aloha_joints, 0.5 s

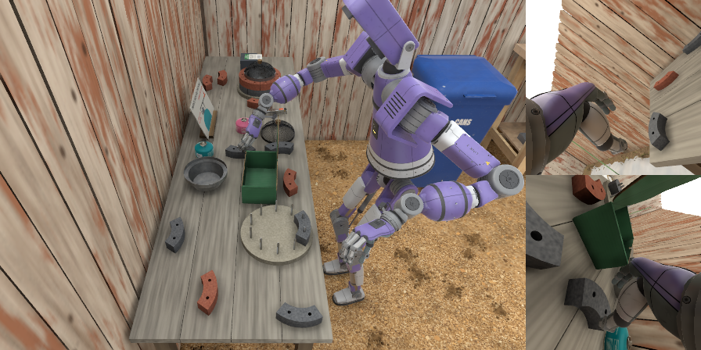R joints 46 59 -55 81 114 -28 -111, 524 -292 72, 62 -5 -79, 14 99 5, 70, tips 15 4 124, 21 89 125, 4 89 125, -13 89 122. L joints -50 40 44 133 -6 -29 49, 301 498 220, 45 42 -79, -84 -10 -53, 61, tips 15 -9 124, 21 -85 126, 4 -85 125, -12 -85 122. Torso joints 512. Base. Camera 674 1072 1109, -13 -73 -67, -99 17 1
[-0.866, 0.699, 0.767, 2.316, -0.104, -0.512, 0.853, 0.64, 0.015, -0.009, 0.124, 0.021, -0.085, 0.126, 0.004, -0.085, 0.125, -0.012, -0.085, 0.122, 0.809, 1.022, -0.963, 1.418, 1.984, -0.489, -1.944, 0.73, 0.015, 0.004, 0.124, 0.021, 0.089, 0.125, 0.004, 0.089, 0.125, -0.013, 0.089, 0.122, 0.512, 0.000, 0.000, 0.000]

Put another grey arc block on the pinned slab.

[-0.867, 0.698, 0.769, 2.318, -0.103, -0.512, 0.853, 0.64, 0.015, -0.008, 0.124, 0.021, -0.085, 0.125, 0.004, -0.085, 0.125, -0.012, -0.085, 0.122, 0.813, 0.974, -0.967, 1.336, 2.038, -0.495, -2.036, 0.60, 0.015, 0.011, 0.125, 0.021, 0.084, 0.125, 0.004, 0.084, 0.125, -0.013, 0.084, 0.122, 0.512, 0.000, 0.000, 0.000]
